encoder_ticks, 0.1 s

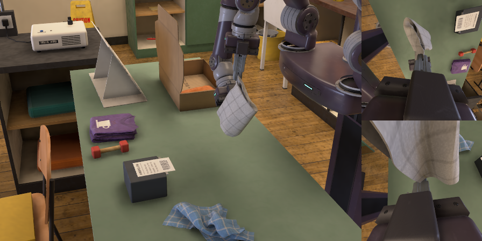R joints -12 27 47 95 92 49 -166, 371 46 161, -1 77 -64, 100 0 -1, 2. L joints -23 4 20 108 -2 45 96, 385 57 328, 8 0 -100, 95 -32 7, 2. Torso joints 810. Base. Camera 847 1189 815, -22 -86 -47, -97 25 -1
1916,2355,2585,3133,3096,2605,162,2,1785,2091,2274,3273,2023,2555,3141,2,810,0,0,2048

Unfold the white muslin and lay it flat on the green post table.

1943,2316,2561,3171,3032,2578,205,0,1808,2089,2282,3283,2023,2541,3043,1,811,0,0,2048
